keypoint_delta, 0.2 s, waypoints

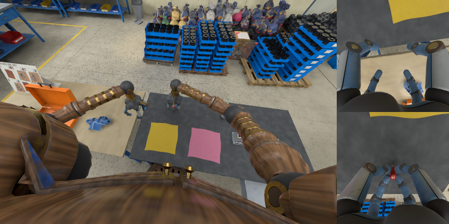R 52 866 560, 0 100 0, -58 0 81, 21, tips 0 -21 179, 20 0 179, 0 20 179, -21 0 179. L -250 795 472, 0 100 0, 45 0 -89, 110, tips 0 65 179, 65 0 179, 0 -65 179, -65 0 179. Base. Camera 1743, 0 86 50, 100 0 0

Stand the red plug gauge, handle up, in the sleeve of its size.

R500502500496500507505500494t500504500i495500500m500495500r505500500 L500500500502500496498500504t500500500i500500500m500500500r500500500 B500500500
